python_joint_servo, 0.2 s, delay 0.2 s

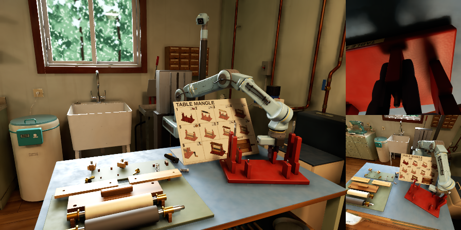R joints -13 64 -2 55 -18 72 13, 728 155 53, -1 0 -100, 36 93 0, 14. Torso joints 574. Base. Camera 1433 -585 454, -91 33 -23, 34 94 1
arm.servo_j([-0.234, 1.117, -0.028, 0.956, -0.313, 1.262, 0.220])
arm.gripper.move(0.014)
torso.move(0.574)
base.move(0.000, 0.000, 0.000)

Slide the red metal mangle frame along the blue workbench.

arm.servo_j([-0.186, 1.049, -0.013, 1.083, -0.303, 1.187, 0.173])
arm.gripper.move(0.000)
